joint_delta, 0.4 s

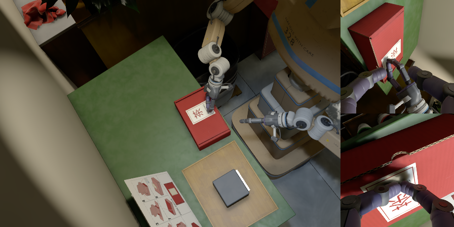R joints 36 22 -52 93 -57 -55 46, 440 -114 940, 43 23 -87, 31 87 39, 0, tips 0 -3 140, 0 10 146. L joints 27 40 -87 125 28 -41 -131, 358 56 1036, 68 -58 -45, 53 -4 85, 28, tips 0 22 146, 0 -22 147. Torso joints 667. Base. Camera 697 426 2549, -6 -35 -93, -85 51 -14

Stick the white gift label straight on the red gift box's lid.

R508490514499449493529500t500504499i500480489 L500500500502500499499501t500500500i500500500 B500500500
